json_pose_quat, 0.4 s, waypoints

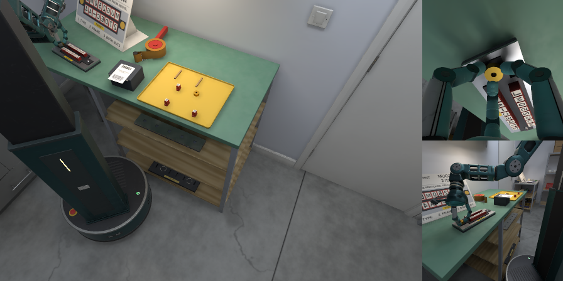R 548 -28 940, -1 0 -100, -34 -94 0, 23, tips 0 -21 153, 19 11 152, -15 9 150. Base. Camera -836 -336 1836, 52 -22 -82, -33 -94 5
{"arm": {"position": [0.548, -0.028, 0.940], "rotation": [0.001, -0.985, 0.172, 0.004], "gripper": 0.023, "thumb": [0.000, -0.021, 0.153], "index": [0.019, 0.011, 0.152], "middle": [-0.015, 0.009, 0.150]}, "base": [0.000, 0.000, 0.000]}

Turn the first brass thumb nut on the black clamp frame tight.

{"arm": {"position": [0.551, -0.029, 0.940], "rotation": [-0.003, -0.804, 0.594, 0.002], "gripper": 0.008, "thumb": [0.000, -0.005, 0.145], "index": [0.000, -0.001, 0.141], "middle": [-0.002, 0.001, 0.143]}, "base": [-0.001, 0.000, 0.000]}
